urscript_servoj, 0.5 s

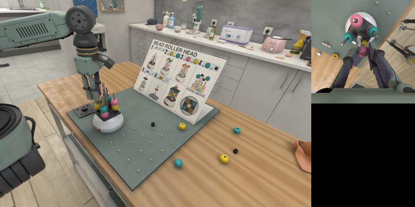R joints -88 109 59 124 56 103 23, 529 107 159, 0 0 -100, -93 -38 0, 26. Torso joints 602. Base. Camera 241 -349 470, 69 44 -57, 57 -82 6
servoj([-1.5436, 1.9079, 1.0258, 2.1708, 0.9723, 1.7935, 0.3950])
rq_move(200)
set_torso([0.602])
set_base([0.000, 0.000, 0.0000])

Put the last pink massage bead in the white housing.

servoj([-1.5487, 1.8756, 1.0697, 2.2176, 1.0175, 1.7590, 0.3847])
rq_move(216)
